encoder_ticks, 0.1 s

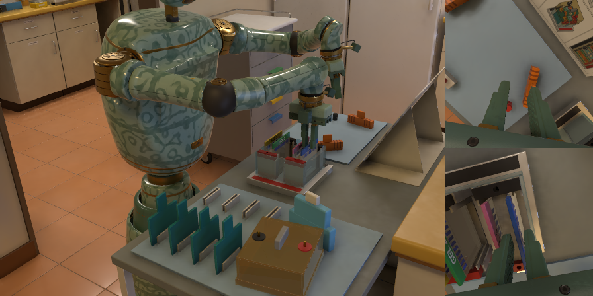R joints 96 -2 -86 70 -133 112 -54, 518 62 130, 0 0 -100, 100 -2 0, 14. L joints 74 59 -49 114 129 -142 -43, 484 335 190, 14 10 -98, 58 -81 0, 24. Torso joints 261. Base. Camera 1043 -1094 725, -53 73 -43, 82 57 -5
3136,2026,1068,2840,534,3325,1429,14,2886,2720,1494,3350,3516,429,1556,24,261,0,0,2048

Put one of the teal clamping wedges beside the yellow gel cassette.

3156,2083,1101,2918,527,3375,1422,14,2886,2719,1492,3349,3516,428,1558,24,261,0,0,2048
